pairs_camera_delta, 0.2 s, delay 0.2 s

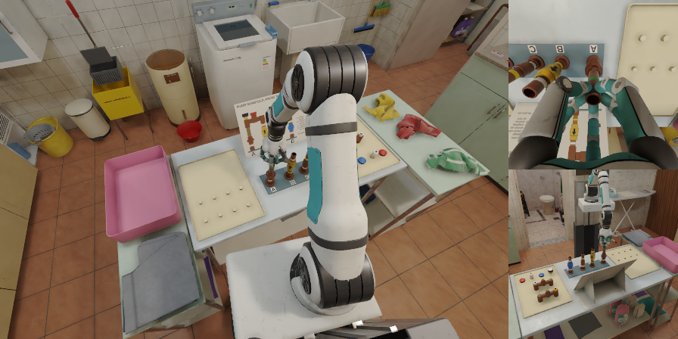R 82 -43 972, 0 57 82, -85 -43 30, 18, tips 0 -18 146, 17 -6 146, 10 13 146, -10 13 146, -16 -6 146. Base. Camera 978, 0 -57 -82

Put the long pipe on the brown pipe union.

position x=+0 y=+11 z=+15 rotation rx=+0.1 ry=+0.0 rz=+0.0 grip=-15 thumb thumb_x=+0 thumb_y=+14 thumb_z=-8 index index_x=-20 index_y=+4 index_z=-12 middle middle_x=-12 middle_y=-16 middle_z=-12 ring ring_x=+12 ring_y=-17 ring_z=-12 little little_x=+19 little_y=+7 little_z=-12 | base forward=+0 left=+0 turn_left=+0.0
